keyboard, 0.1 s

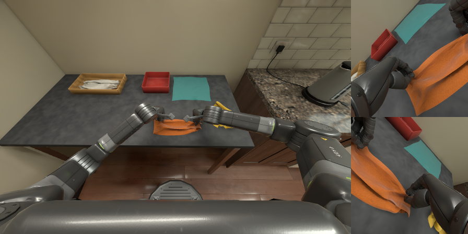R 119 577 397, 0 100 -1, -17 1 99, 0, tips 15 35 125, 22 49 125, 3 51 126, -13 48 122, -28 49 109. L -86 568 405, 0 100 0, -18 0 -98, 0, tips 15 -52 119, 24 -54 124, 5 -54 124, -13 -51 122, -28 -53 109. Base. Head 0 53. Camera 593, 0 80 60, 100 0 0

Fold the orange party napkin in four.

L> a1 r5 s2
